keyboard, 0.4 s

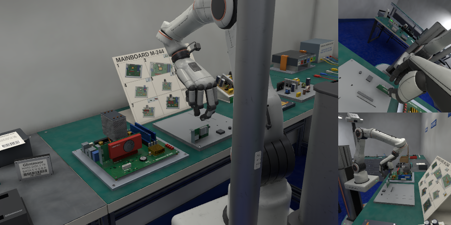R 97 432 1052, -1 100 0, 62 0 -79, 20, tips 22 46 177, 34 87 178, 9 87 178, -14 57 94, -30 56 85. Base. Camera 534, -1 38 93, 100 4 0

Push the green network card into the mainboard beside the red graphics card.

> d5 f24 w4 x1
